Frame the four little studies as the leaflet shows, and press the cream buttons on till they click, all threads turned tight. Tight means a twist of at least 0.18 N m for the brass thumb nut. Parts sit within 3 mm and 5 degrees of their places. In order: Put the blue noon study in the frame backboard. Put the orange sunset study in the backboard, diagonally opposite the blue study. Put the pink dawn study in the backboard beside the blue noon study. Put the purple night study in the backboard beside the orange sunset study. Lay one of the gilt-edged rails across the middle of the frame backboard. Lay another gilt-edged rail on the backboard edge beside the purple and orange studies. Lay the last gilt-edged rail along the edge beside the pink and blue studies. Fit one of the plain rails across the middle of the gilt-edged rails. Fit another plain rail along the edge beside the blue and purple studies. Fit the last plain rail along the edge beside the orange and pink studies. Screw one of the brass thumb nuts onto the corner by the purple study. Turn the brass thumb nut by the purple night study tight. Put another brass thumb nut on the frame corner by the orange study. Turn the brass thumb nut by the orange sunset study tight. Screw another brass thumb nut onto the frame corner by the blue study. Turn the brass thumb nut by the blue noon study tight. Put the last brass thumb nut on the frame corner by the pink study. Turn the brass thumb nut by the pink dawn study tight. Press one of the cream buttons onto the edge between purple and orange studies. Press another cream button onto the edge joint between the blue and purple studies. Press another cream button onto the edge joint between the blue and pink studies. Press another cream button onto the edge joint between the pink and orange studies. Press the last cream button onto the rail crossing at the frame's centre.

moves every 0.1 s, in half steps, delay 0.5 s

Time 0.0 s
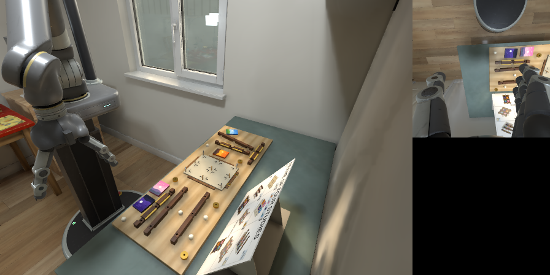C532 R412599359500600500562500578152t500408676i530590678m500590678r470590678e382471433

hold
B500500502
B500500507
B500500514
B500500522
R501500502 B500500529
B500500536
B500500542
B500500548
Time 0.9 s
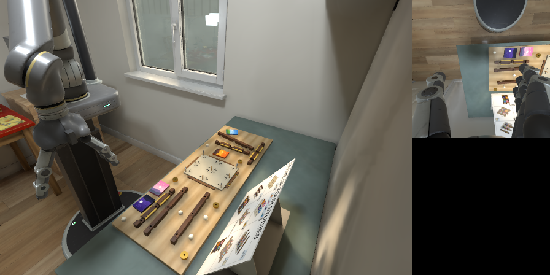C532 R413599360500600500561500579152t500408676i530590678m500590678r470590678e382471433

R501500502 B500500553
B500500559
B500500564
B500500568
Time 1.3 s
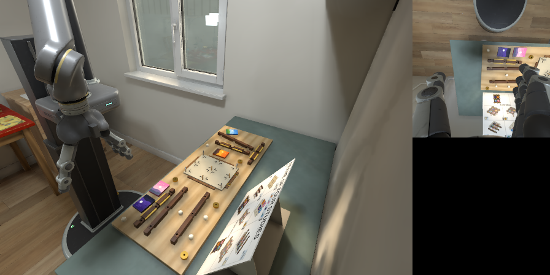C532 R424599367500600500553500585152t500408676i530590678m500590678r470590678e385471437

B500500572
B500500575
B500500578
B500500580
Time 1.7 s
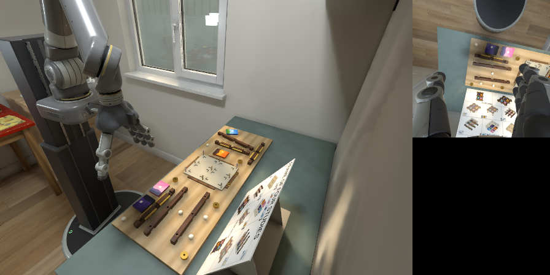C532 R440599382500600500538500592152t500408676i530590678m500590678r470590678e391471444

B500500582
B500500583
B500500583
B500500583
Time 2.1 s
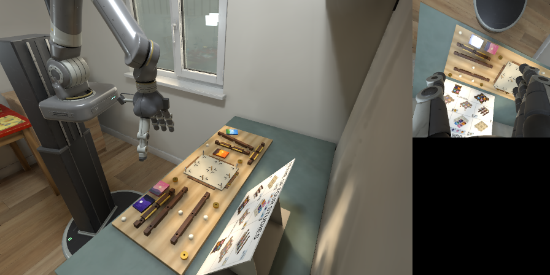C532 R458599406500600500517500599152t500408676i530590678m500590678r470590678e396471454

B500500581
B500500580
B500500578
B500500576
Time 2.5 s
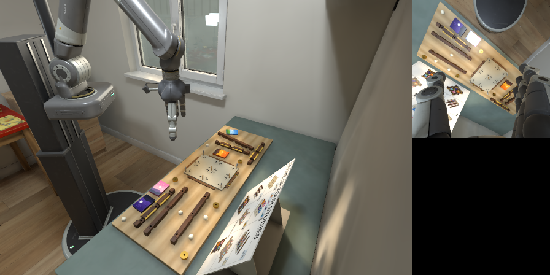C532 R471599437500600500491500600152t500408676i530590678m500590678r470590678e399471468

B500500572
B500500568
B500500564
B500500559
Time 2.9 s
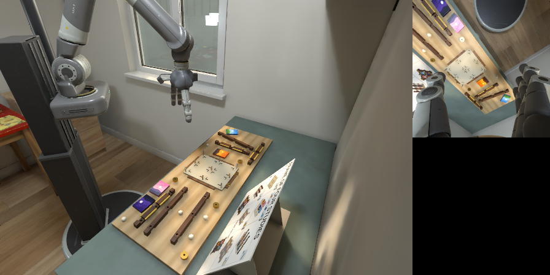C532 R476599469500600500467500594152t500408676i530590678m500590678r470590678e398471481

B500500554
B500500548
B500500542
B500500535
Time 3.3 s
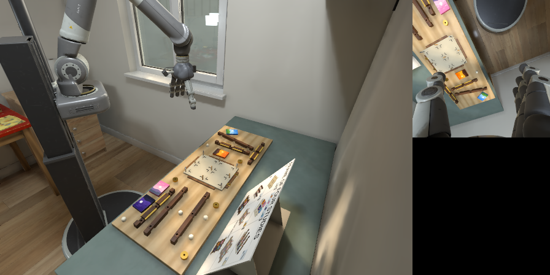C532 R474599498500600500447500585152t500408676i530590678m500590678r470590678e395471493

B500500529
R502500499 B500500522
B500500515
R500500497 B500500508
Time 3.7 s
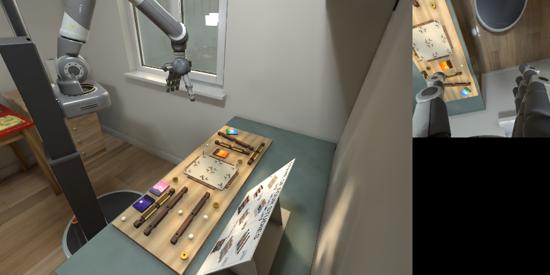C532 R468599518500600500435500576152t500408676i530590678m500590678r470590678e391471501

B502500499
B506500488
B513500475
R503500500 B520499462
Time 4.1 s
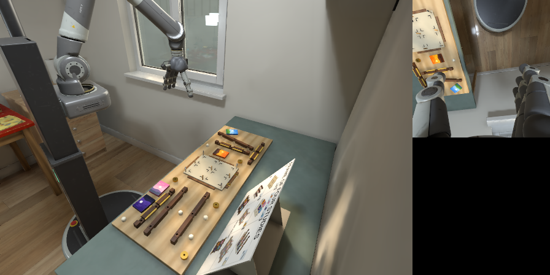C532 R464599528500600500429500570152t500408676i530590678m500590678r470590678e388471506

B527499451
R504500499 B532498443
B535498435
R502502499 B538498430
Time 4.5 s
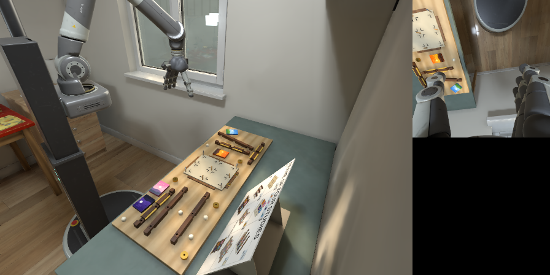C532 R466599527500600500430500571152t500408676i530590678m500590678r470590678e389471506

B540497427
B541497424
R502500499 B540497428
B538497432
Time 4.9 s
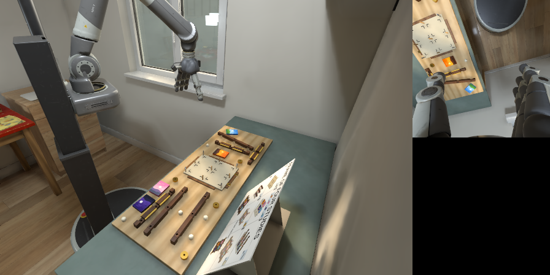C532 R482599515500600500442500581152t500408676i530590678m500590678r470590678e401471507

B534498437
B530498446
B525498455
B519499466
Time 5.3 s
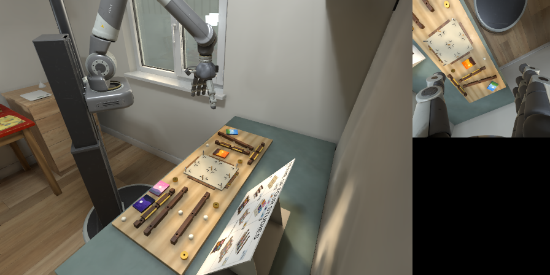C532 R502599494500600500462500592152t500408676i530590678m500590678r470590678e421471505

R498500501 B512499479
B505499490
R498498504 B500499490
B499499476
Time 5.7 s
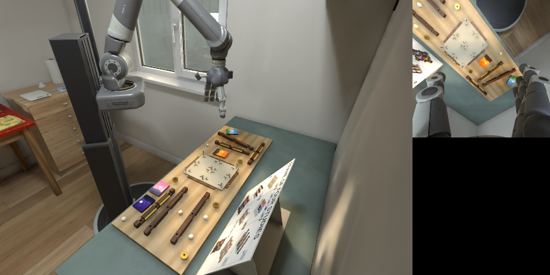C532 R514599474500600500479500598152t500408676i530590678m500590678r470590678e437471499

R499500498 B500499458
R500502494 B500499445
R500500494 B500499438
B500499434
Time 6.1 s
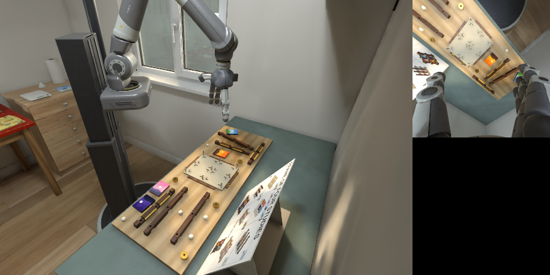C532 R518599468500600500485500599152t500408676i530590678m500590678r470590678e443471496

B500499437
B500499446
B500499459
R500500503 B499499475
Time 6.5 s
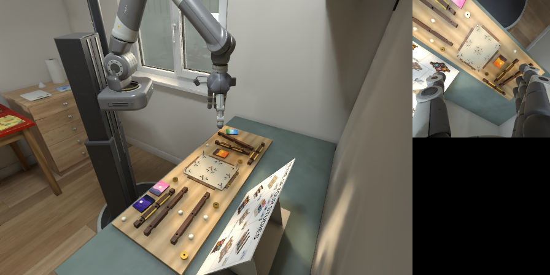C532 R513599451500600500498500600152t500408676i530590678m500590678r470590678e443471490

R501500504
hold
hold
hold
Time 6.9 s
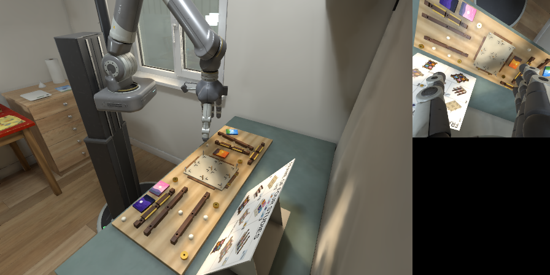C532 R503599429500600500516500599152t500408676i530590678m500590678r470590678e441471480

hold
Ri500501500r500501500 B500500500
Ri500508497r500508497
Ri500517491r500517491
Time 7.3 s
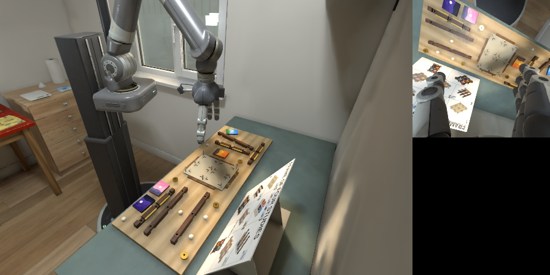C532 R501599427500600500519500598152t500408676i530590678m500590678r470590678e440471478

Ri500528483r500528483
Ri500523485r500523485
Ri500516489r500516489
Ri500508493r500508493
hold
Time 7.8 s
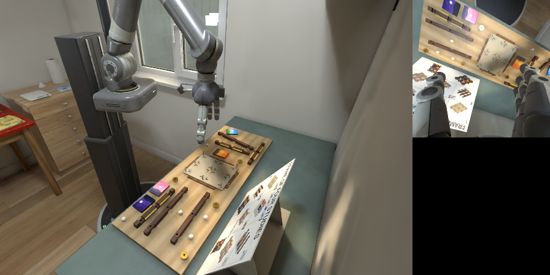C532 R501599427500600500519500598152t500408676i530593677m500590678r470593677e440471478

Ri500503497r500503498
R501500502t500506500i500503497m500494500r500503497
R501500504t500512500m500488500
R503500513t500511500m500489500
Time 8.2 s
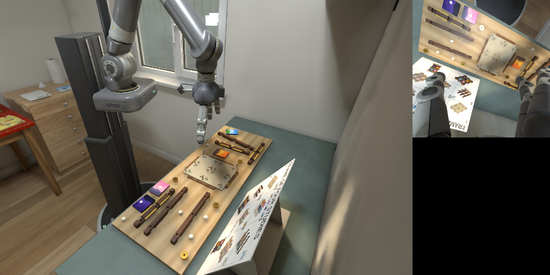C532 R501599427500600500519500598152t500407676i530620661m500590678r470620661e440471478

R511500530t500510499m500490499
R518500548500498500500t500508499m500489499
R526500565500496500500t500507500m500489500
R531498577t500506500m500488500
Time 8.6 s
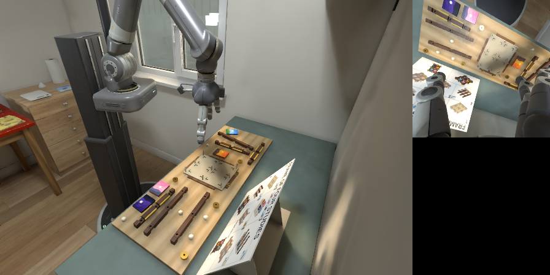C532 R501599427500600500519500598152t500409676i530621660m500588678r470623658e440471478

R533498586500498500500t500507500m500488500
R534500587500496500500t500508500m500488500
R533502586t500508499m500488500
R534500587502496499500t500508500m500488499
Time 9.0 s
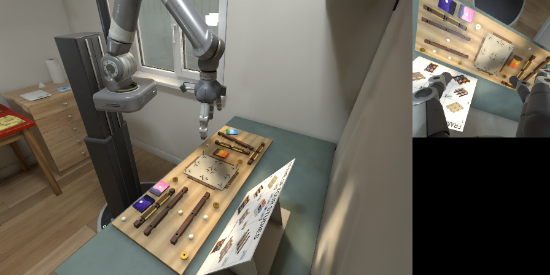C532 R503599433500600500518500598127t500423676i530620661m500573678r470624657e440471480

R534500587t500509500m500488494
R534500587500496500500t500509500m500489490
R533500586t500510500m500494493
R533502586t500510499m500498495
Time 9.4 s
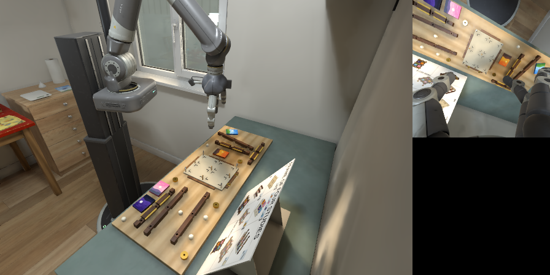C532 R510599451500600499516501599104t500430676i530620661m500558678r470624657e439470485

R531510587503496500500t500510499
R534524587t500512492m500500499e532516530
R533544586500496500500t500506496m500498499
R534560587t500506501i500502498m500490498r500496504
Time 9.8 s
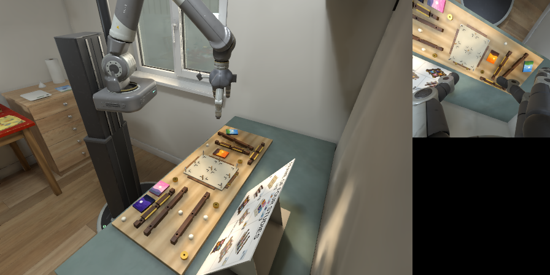C532 R517599470500600499513501599079t500440676i530620661m500542672r470624657e441470491

R533574586502498499500t500501498i500504496m500500501r500501500
R534582584502496499500t500504497m500499500r500500499
R533586586t500506497i500502498m500495498r500498502
R534590587500496497500t500500496i500505495m500503500r500501499
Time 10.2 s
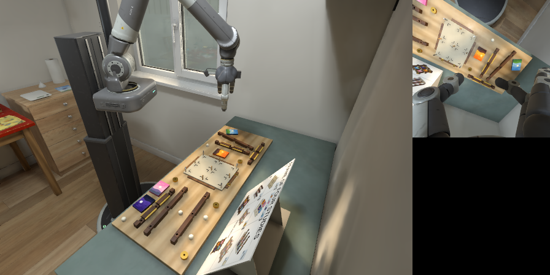C532 R524602490500600500511500599065t500452674i530620661m500540668r470624657e446473496

R534590587t500499496i500503497r500505496
R533588586502496499500i500503497r500504496e553568554
R533588583
R531588577i500503497
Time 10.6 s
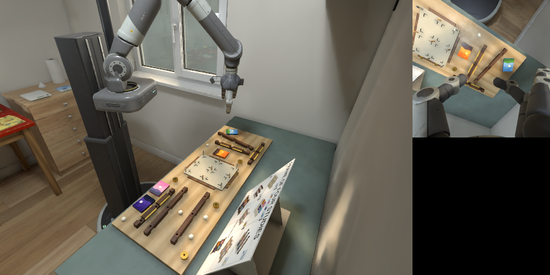C532 R532617509499600500509501600056t500458671i530620662m500536667r470623658e460482505

R524584564502498496500i500505496
R518576545
R510560523502498499500
R505544509i500505496
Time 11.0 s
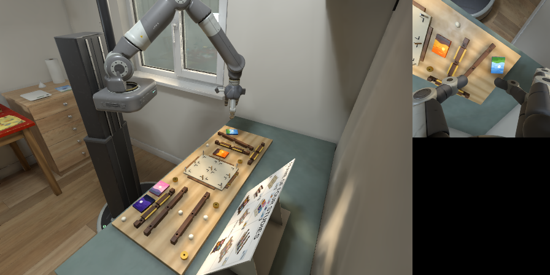C532 R539637528499600499507501600056t500459666i530617663m500538667r470624658e473496516

R504524502i500504496
R500508500
Ri500504496
Ri500503497
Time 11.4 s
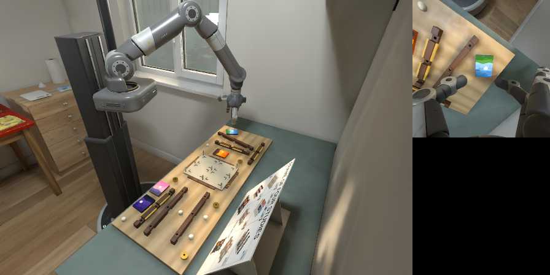C532 R544656543500600499506501600058t500458666i530619662m500539667r470625657e481512526

R502500499
hold
Ri500503497
hold
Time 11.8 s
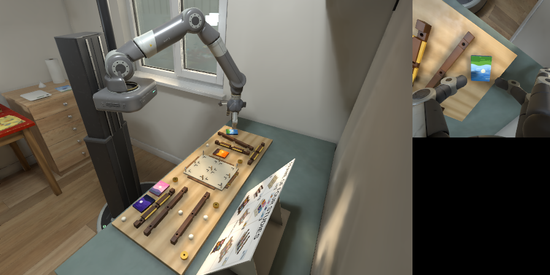C532 R545662544499600500505500600058t500458666i530621660m500539667r470625657e484517526

R499502498i500503497
R496506498i500503497
R493516498i500503497
R494532500i500506494
R497544500i500507494
R500548500
R500544500i500505496
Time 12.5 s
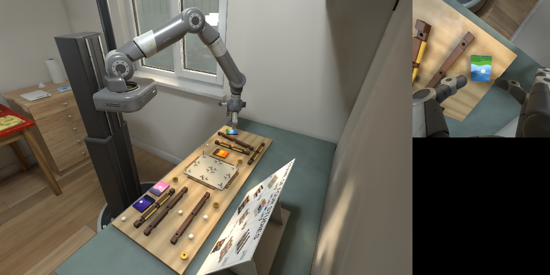C532 R545662544500600500505500600058t500458666i530619662m500539667r470625657e484517526

R500530500i500503498
R502514499
hold
R500506500
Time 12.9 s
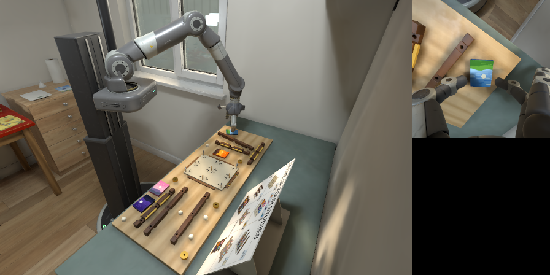C532 R544668544500600500505500600058t500458666i530619662m500539667r470625657e486521527

hold
hold
Rt500503497m500495493
Rt500505493
